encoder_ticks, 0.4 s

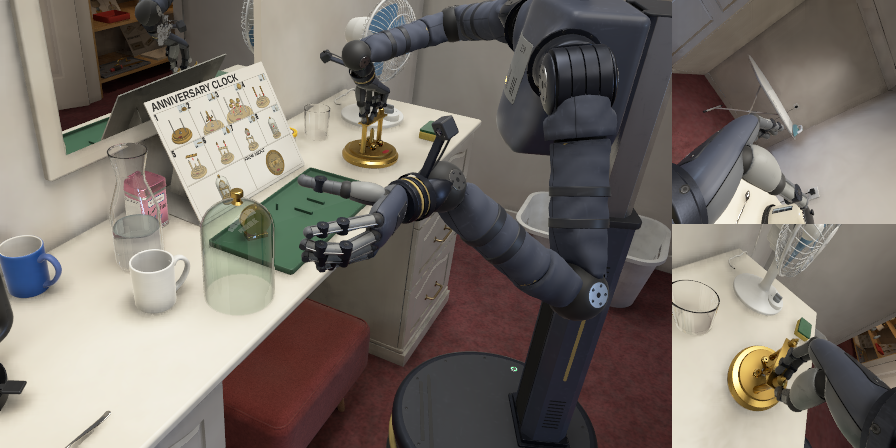R joints 54 65 -70 107 57 -115 155, 411 -432 136, 0 0 -100, -45 -89 0, 15, tips 11 32 124, 24 62 125, 6 61 125, -9 40 58, -22 41 53. L joints -10 25 33 130 -20 -53 138, 446 562 390, 97 20 12, 19 -98 10, 96, tips 15 12 123, 21 -106 124, 4 -106 125, -13 -107 122, -28 -104 102. Torso joints 736. Camera 372 1229 762, 5 -86 -51, -99 -9 5
2661,2788,1247,3263,2698,737,3814,15,11,32,124,24,62,125,6,61,125,-9,40,58,-22,41,53,1933,2329,2426,3532,1823,1446,3615,96,15,12,123,21,-106,124,4,-106,125,-13,-107,122,-28,-104,102,736

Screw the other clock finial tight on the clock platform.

2660,2789,1248,3264,2700,738,3812,24,14,27,124,24,66,125,7,67,125,-9,40,63,-21,40,57,1933,2329,2426,3532,1823,1446,3615,96,15,12,123,21,-106,124,4,-106,125,-13,-107,122,-28,-104,102,736
